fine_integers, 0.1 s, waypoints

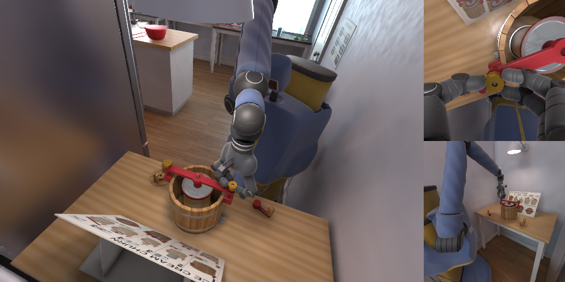R 515 304 218, 0 1 -100, 20 -98 0, 22, tips 0 -24 157, 15 20 157, -15 22 158. Base. Camera 810 577 738, -44 -62 -65, -85 52 8
51482,30408,21845,-31202,-3183,-57,2236,0,-2401,15731,1517,1990,15737,-1517,2180,15793,0,0,0

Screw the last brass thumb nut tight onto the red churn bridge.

51442,30261,21862,-31320,-1751,-46,736,0,-958,15132,1517,1094,15537,-1517,1130,15493,0,11,-3
